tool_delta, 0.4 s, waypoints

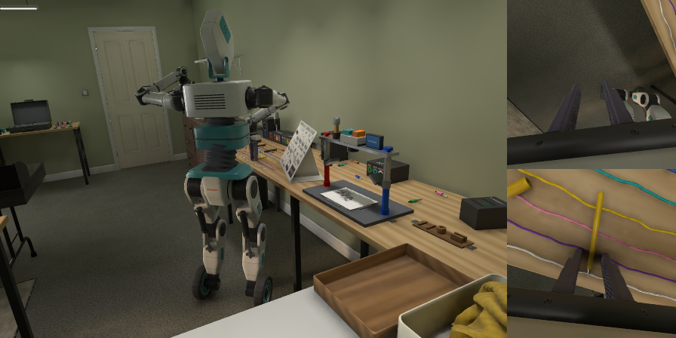R -34 576 2118, 0 100 0, 58 0 -82, 36. L -455 239 2150, 0 100 0, 100 0 -5, 39. Base. Camera 576, -2 29 96, 100 7 0

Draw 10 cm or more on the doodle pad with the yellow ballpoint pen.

R500500503500500500464 L500500500 B500500500
